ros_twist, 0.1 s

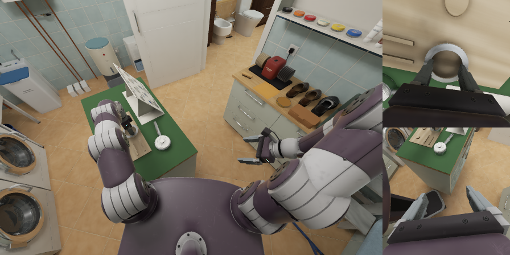R 291 -213 292, 27 63 -73, 94 -34 5, 94. L 512 460 46, -1 0 -100, 75 66 -1, 61. Base. Camera 13 5 871, 55 3 -83, 6 -100 0

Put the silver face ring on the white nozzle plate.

right_twist: {linear: {x: 0.000, y: 0.000, z: 0.000}, angular: {x: 0.00, y: 0.00, z: 0.00}}
right_gripper: {position: 0.094}
left_twist: {linear: {x: 0.002, y: -0.003, z: 0.045}, angular: {x: -0.03, y: -0.01, z: 0.72}}
left_gripper: {position: 0.069}
cmd_vel: {linear: {x: 0.000, y: 0.000}, angular: {z: 0.00}}
